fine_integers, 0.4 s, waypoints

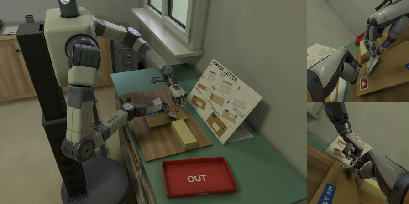R 445 -120 84, 73 0 -68, 68 0 73, 0, tips 15 40 124, 24 51 125, 7 51 125, -10 43 56, -22 42 51. L 521 -113 69, 4 -38 -93, -8 92 -38, 0, tips 21 -44 80, 18 -48 125, 7 -44 74, -10 -40 66, -23 -38 59. Base. Camera 58 -1005 854, 27 76 -60, 95 -32 2
44501,-12041,8377,17327,17427,7578,0,1480,3956,12407,2423,5072,12536,663,5096,12542,-1009,4324,5583,-2193,4217,5062,52055,-11276,6930,-1393,30585,-5995,0,2105,-4422,8014,1766,-4766,12453,651,-4381,7414,-984,-4004,6600,-2263,-3848,5922,0,0,0

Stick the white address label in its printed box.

43548,-12068,6803,17254,17551,7622,0,1655,4850,12109,2264,4686,12378,624,4757,12351,-1042,4265,5608,-2154,4218,5052,49471,-11719,5748,-1359,30624,-5982,0,2104,-4436,8015,1733,-4794,12425,653,-4381,7405,-986,-4005,6592,-2263,-3842,5921,-1,-78,-4
